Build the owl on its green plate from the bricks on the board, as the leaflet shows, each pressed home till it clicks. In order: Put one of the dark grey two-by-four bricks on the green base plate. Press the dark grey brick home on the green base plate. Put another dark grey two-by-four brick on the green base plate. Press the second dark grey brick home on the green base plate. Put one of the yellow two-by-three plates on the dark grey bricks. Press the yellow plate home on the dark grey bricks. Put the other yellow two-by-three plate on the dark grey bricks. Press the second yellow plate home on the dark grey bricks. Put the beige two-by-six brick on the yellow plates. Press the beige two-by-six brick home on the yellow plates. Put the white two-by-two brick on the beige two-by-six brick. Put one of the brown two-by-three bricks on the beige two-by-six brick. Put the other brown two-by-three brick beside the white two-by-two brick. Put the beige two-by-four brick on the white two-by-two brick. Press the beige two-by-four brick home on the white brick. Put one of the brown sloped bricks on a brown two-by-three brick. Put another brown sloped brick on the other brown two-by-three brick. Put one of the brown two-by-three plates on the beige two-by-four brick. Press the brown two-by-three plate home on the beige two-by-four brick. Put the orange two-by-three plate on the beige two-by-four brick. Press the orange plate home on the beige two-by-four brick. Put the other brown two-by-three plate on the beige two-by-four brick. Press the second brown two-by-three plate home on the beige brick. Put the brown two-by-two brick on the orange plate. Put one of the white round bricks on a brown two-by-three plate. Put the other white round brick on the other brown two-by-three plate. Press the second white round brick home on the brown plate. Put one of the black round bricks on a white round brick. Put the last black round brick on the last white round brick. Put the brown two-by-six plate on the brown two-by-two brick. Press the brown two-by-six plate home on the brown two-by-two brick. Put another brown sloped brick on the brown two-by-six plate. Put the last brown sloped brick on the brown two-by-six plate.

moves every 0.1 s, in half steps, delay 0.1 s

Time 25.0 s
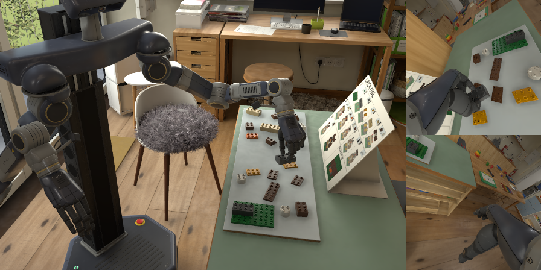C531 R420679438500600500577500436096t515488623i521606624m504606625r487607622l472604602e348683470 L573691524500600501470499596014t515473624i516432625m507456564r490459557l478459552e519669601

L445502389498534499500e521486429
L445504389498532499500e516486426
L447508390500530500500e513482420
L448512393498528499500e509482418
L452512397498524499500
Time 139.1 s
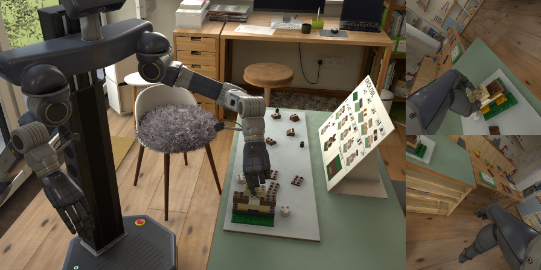C531 R420679438500600500577500436096t515488623i521606624m504606625r487607622l472604602e348683470 L541685475519598498515499599015t515474624i515433625m507455562r490457556l478458551e528658575

L500506500
L499504502
L499504502
L499504502
hold
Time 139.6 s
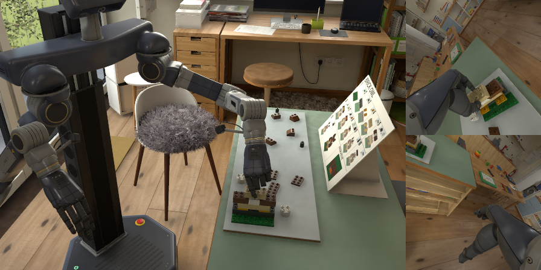C531 R420679438500600500577500436096t515488623i521606624m504606625r487607622l472604602e348683470 L541686475519598498516499599015t514475624i515434625m507455562r490457556l478458551e528658574

hold
L499504502
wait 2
L499502502500498500500
L499502502500496500500
L497502501500496500500t503482495i503516495
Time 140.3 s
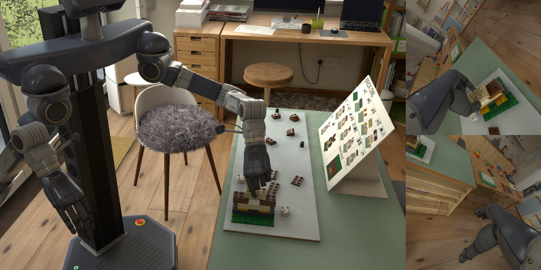C531 R420679438500600500577500436096t515488623i521606624m504606625r487607622l472604602e348683470 L541686475519598498514500599015t514475624i515434625m507455562r490457556l478458551e528659574

hold
L497506501
L497508501
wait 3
L497506501499496502500
L497504501499494502500
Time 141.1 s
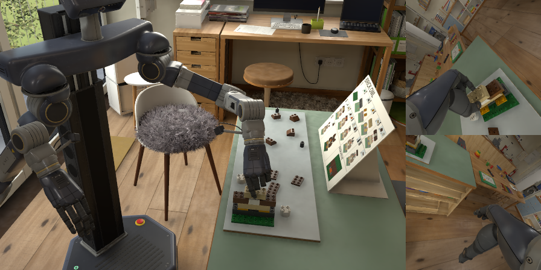C531 R420679438500600500577500436096t515488623i521606624m504606625r487607622l472604602e348683470 L541687475520598498513500599016t514475624i516434625m507455562r490457556l478458551e528659574

L496504500
L496506500
L495508502t504481495i501515495
L496510503
L497510501502500501500
